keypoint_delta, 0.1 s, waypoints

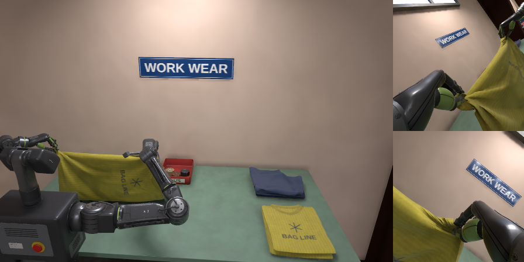R -251 667 1347, -7 78 62, -8 -63 77, 0, tips 14 36 125, 21 50 126, 5 52 126, -13 48 122, -27 49 109. L -755 666 1383, 47 79 40, -60 61 -52, 0, tips 15 -39 125, 22 -53 127, 1 -50 126, -12 -48 122, -27 -49 110. Base. Camera 994, 0 37 93, 100 0 0

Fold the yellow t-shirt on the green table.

R500500507500499502500498502t504536482i499481491m500489494r500500500 L499500507501499502501499502t505467484i498521491m503510494r500500499l500499500 B492499500
